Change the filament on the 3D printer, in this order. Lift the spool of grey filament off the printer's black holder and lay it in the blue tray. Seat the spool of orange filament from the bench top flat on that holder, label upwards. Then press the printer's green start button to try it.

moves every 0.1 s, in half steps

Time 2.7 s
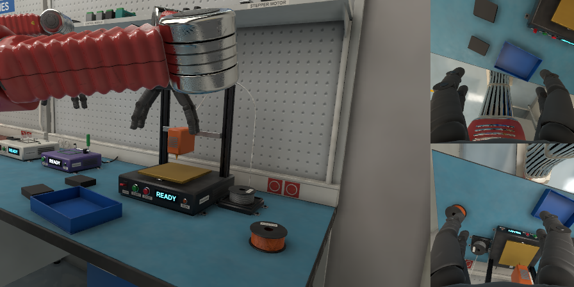C508 R470515424500600500402500521126t518426647i518574647m482574647r482426647e494480350 L378507476500600500598500479126t518574647i518426647m482426647r482574647e298462465

R501498498 L501498498
R505502504502500499500t500504500i500496500m500496500r500504500
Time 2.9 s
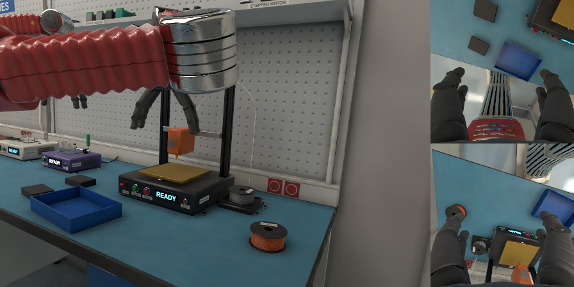C508 R471515424500600500402500521126t518426647i518574647m482574647r482426647e494480350 L378507476500600500598500479126t518574647i518426647m482426647r482574647e298462465

R513508514504502499500t500507500i500493500m500493500r500507500
R526518531507506498500t500508500e502508507
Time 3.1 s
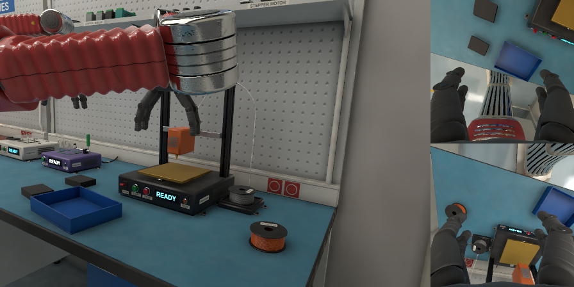C508 R472516427500600502402500522121t518431647i518568647m482568647r482432647e494481350 L378507476500600500598500479126t518574647i518426647m482426647r482574647e298462465

R541528545512508495500t500507502i500489503m500489503r500511503e503514511
R552538557514508494500t500498500i500500499m500500499r500500499e503514511
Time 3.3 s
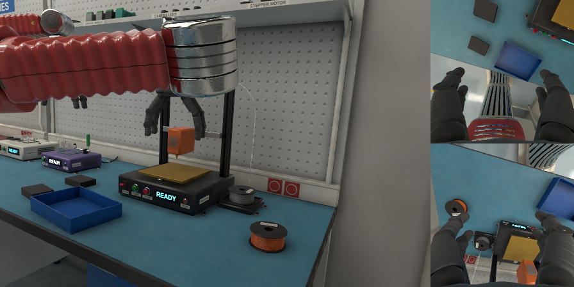C508 R477520432502600506403501525113t518435648i518564648m482564648r482436648e495482351 L378507476500600500598500479126t518574647i518426647m482426647r482574647e298462465

R558542565519510493500t500500499i500498499m500498499r500502499e502512513
R563544568519510493500t500501498e502508515
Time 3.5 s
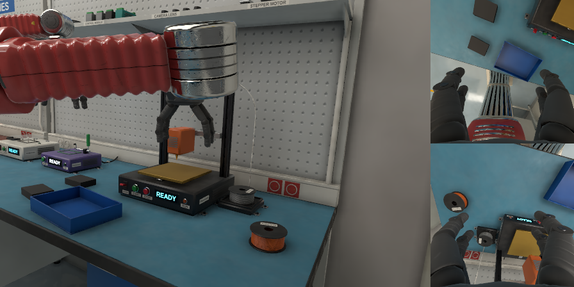C508 R483525439505599512404501528115t518434647i518564647m482564647r482436647e495483353 L378507476500600500598500479126t518574647i518426647m482426647r482574647e298462465

R563546570519512493500t500503500i500501500m500501500r500499500 L498496499
R563544570519512491500t500512502i500482502m500482502r500518502
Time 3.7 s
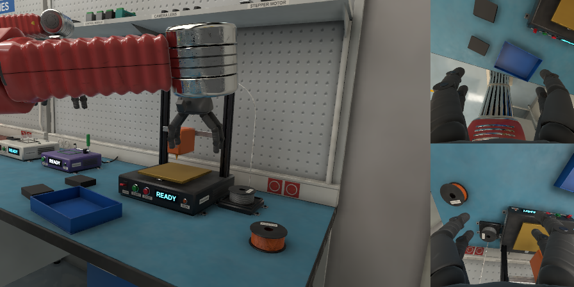C508 R490530447508598517405502532113t518436647i518564647m482564647r482436647e495483355 L378507476500600500598500479126t518574647i518426647m482426647r482574647e298462465

R561544570521510492500t500501500i500499500m500499500r500501500
R561544568521510492500i500501499m500501499r500499499
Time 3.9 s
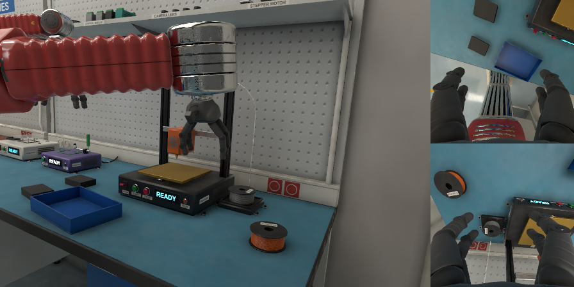C508 R496534454511597524407502536100t518440648i518556648m482556648r482444648e495483358 L378507476500600500598500479126t518574647i518426647m482426647r482574647e298462465

R563544568519510493500
R563544570519512493500
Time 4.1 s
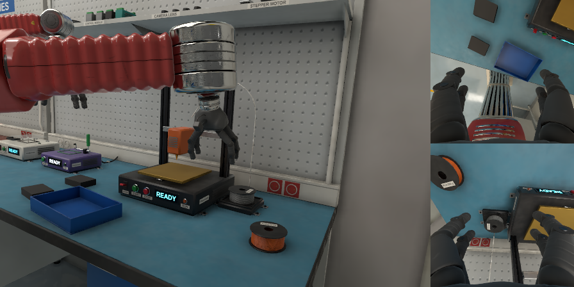C508 R503539461514595529408502539109t518437647i518562647m482562647r482438647e495482361 L378507476500600500598500479126t518574647i518426647m482426647r482574647e298462465

R564544573521512492500
R560546572521510492500
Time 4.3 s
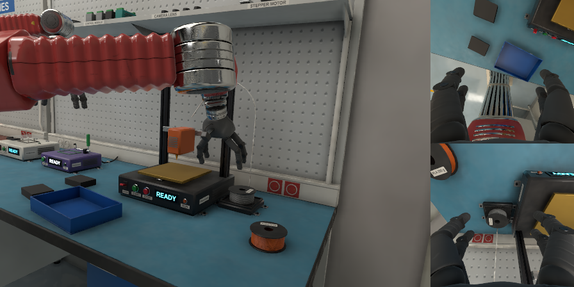C508 R510544469518592534410502543110t518437646i518563646m482563646r482437646e495482366 L378507476500600500598500479126t518574647i518426647m482426647r482574647e298462465

R559548569519510493500
R554552564516508494500
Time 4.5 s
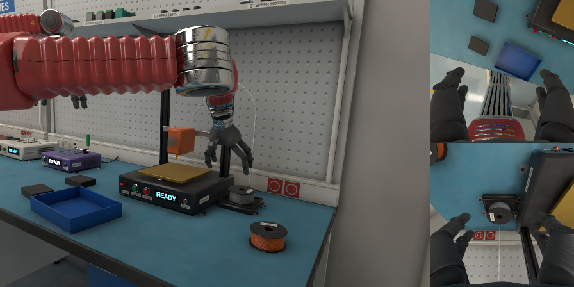C508 R516550476521590539411501546110t518437646i518563646m482563646r482437646e494482371 L378507476500600500598500479126t518574647i518426647m482426647r482574647e298462465

R546552555512506495500
R535546544509506496500
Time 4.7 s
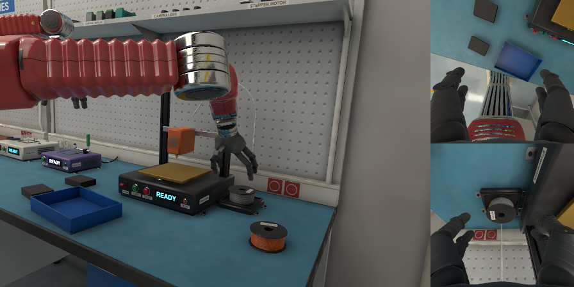C508 R520555482523588541412501548110t518437646i518563646m482563646r482437646e493484377 L378507476500600500598500479126t518574647i518426647m482426647r482574647e298462465

R525540534507504496500
R517532526
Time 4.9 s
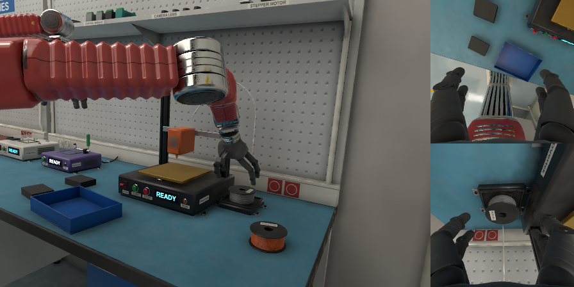C508 R523560485524587543413500549110t518437646i518563646m482563646r482437646e492485382 L378507476500600500598500479126t518574647i518426647m482426647r482574647e298462465

R510522515
R504510507
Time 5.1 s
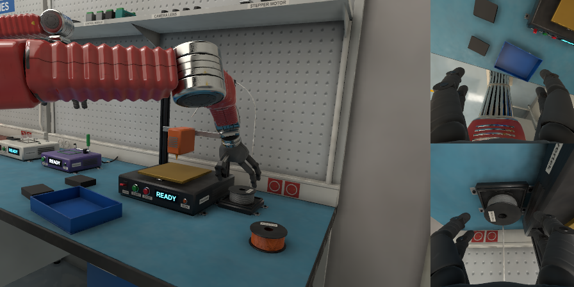C508 R524562487525587543413500549110t518437646i518563646m482563646r482437646e491486384 L378507476500600500598500479126t518574647i518426647m482426647r482574647e298462465

hold
hold
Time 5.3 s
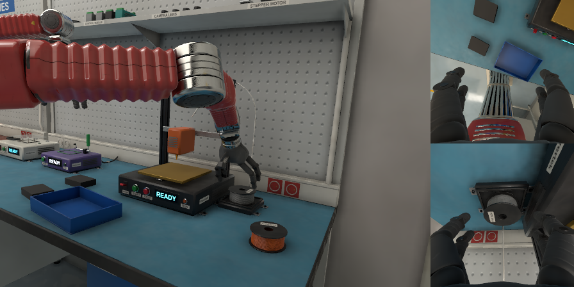C508 R524562487525587543413500549110t518437646i518563646m482563646r482437646e491487385 L378507476500600500598500479126t518574647i518426647m482426647r482574647e298462465

R501496498
hold
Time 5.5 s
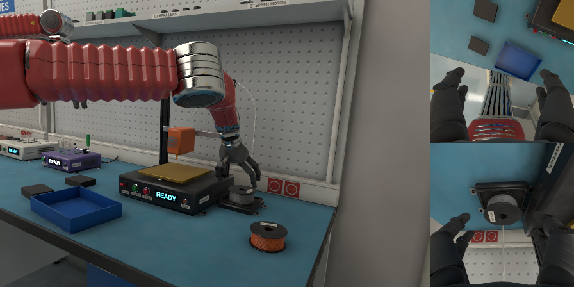C508 R524562487525587543413500549110t518437646i518563646m482563646r482437646e491487385 L378507476500600500598500479126t518574647i518426647m482426647r482574647e298462465

R500500500
R503510505
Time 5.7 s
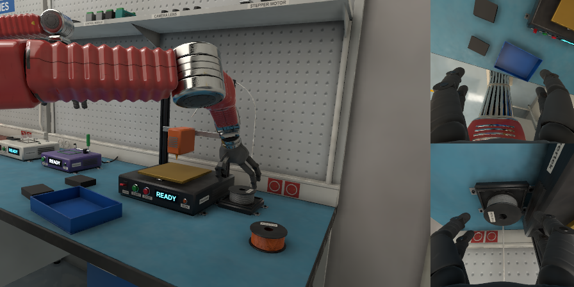C508 R524563487525587543413500549110t518437646i518563646m482563646r482437646e491487385 L378507476500600500598500479126t518574647i518426647m482426647r482574647e298462465

R507522512
R511536520
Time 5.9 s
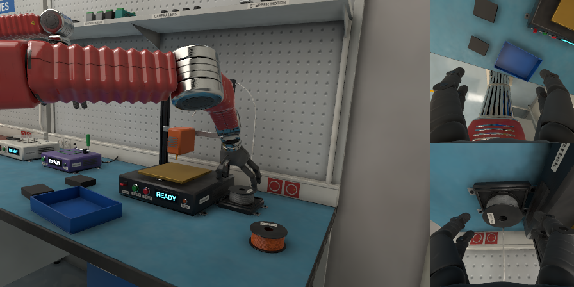C508 R525566489525587543413500549110t518437646i518563646m482563646r482437646e490488387 L378507476500600500598500479126t518574647i518426647m482426647r482574647e298462465

R514544525
R514546525
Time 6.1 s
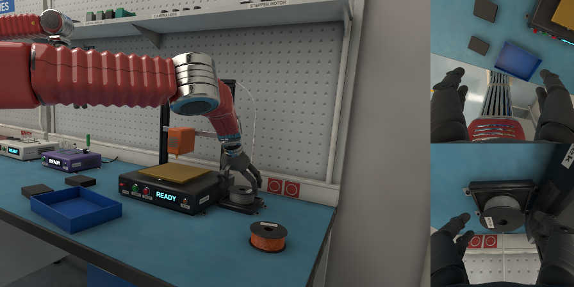C508 R526571492525587543413500549110t518437646i518563646m482563646r482437646e489490391 L378507476500600500598500479126t518574647i518426647m482426647r482574647e298462465

R512540522
R510530515502500501500
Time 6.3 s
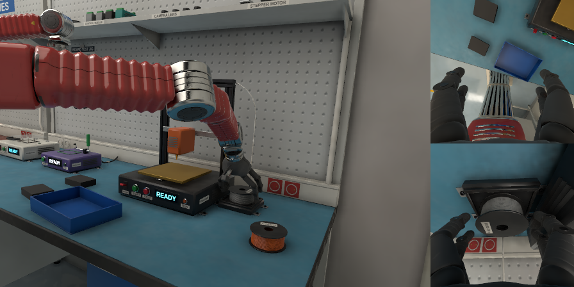C508 R528575494524587543413500549110t518437646i518563646m482563646r482437646e487494396 L378507476500600500598500479126t518574647i518426647m482426647r482574647e298462465

R505520510
R503506505
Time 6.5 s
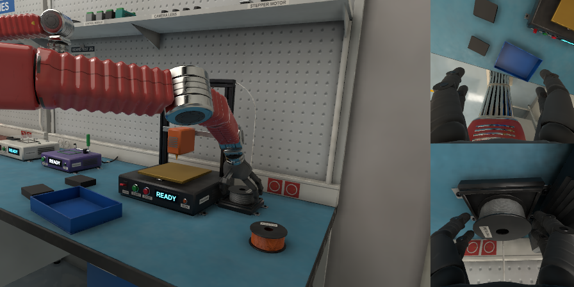C508 R528577495524587544413500549110t518437646i518563646m482563646r482437646e486496398 L378507476500600500598500479126t518574647i518426647m482426647r482574647e298462465

hold
hold
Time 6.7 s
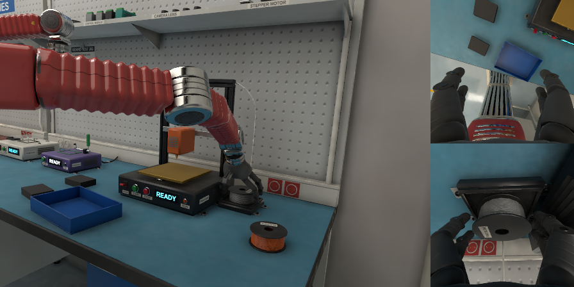C508 R528577495524587544413500549110t518437646i518563646m482563646r482437646e486496398 L378507476500600500598500479126t518574647i518426647m482426647r482574647e298462465

hold
hold
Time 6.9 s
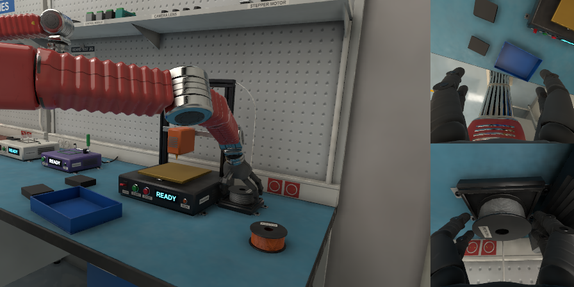C508 R528577495524587544413500549110t518437646i518563646m482563646r482437646e486496398 L378507476500600500598500479126t518574647i518426647m482426647r482574647e298462465

hold
R501494496
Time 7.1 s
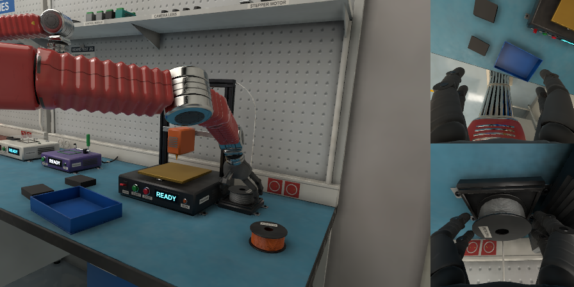C508 R528577495524587544413500549110t518437646i518563646m482563646r482437646e486496398 L378507476500600500598500479126t518574647i518426647m482426647r482574647e298462465

hold
R499494496
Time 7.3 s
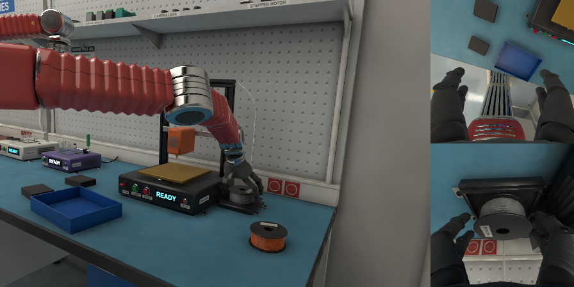C508 R528577495524587544413500549110t518437646i518563646m482563646r482437646e486496398 L378507476500600500598500479126t518574647i518426647m482426647r482574647e298462465

hold
hold
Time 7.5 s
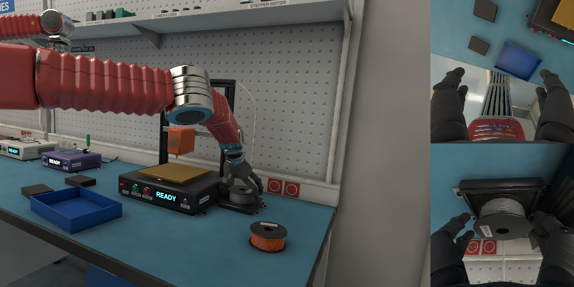C508 R528577495524587544413500549110t518437646i518563646m482563646r482437646e486496397 L378507476500600500598500479126t518574647i518426647m482426647r482574647e298462465

Rt500503500i500498500m500498500r500502500
Rt500506500i500495500m500495500r500505500
